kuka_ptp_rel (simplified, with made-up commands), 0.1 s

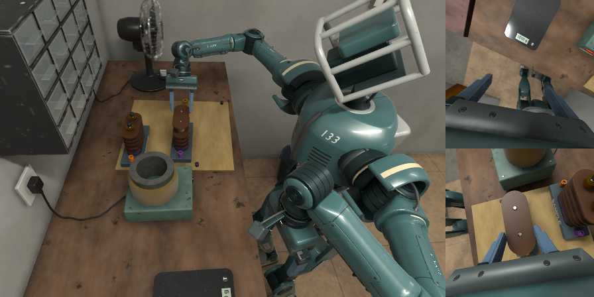R joints 90 86 -85 101 -64 79 -61, 413 -382 1063, 14 47 -87, 96 -27 1, 57. L joints 108 63 -75 123 -65 110 -114, 329 248 1178, 0 -1 -100, 0 -100 1, 110. Torso joints 444. Base. Camera 562 462 1747, -25 -64 -72, -95 30 6

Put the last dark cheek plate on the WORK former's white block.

R: PTP_REL {A1 -0.85, A2 0.16, A3 -0.41, A4 0.08, A5 -0.15, A6 -1.08, A7 -0.62}
R: GRIP(47.1)
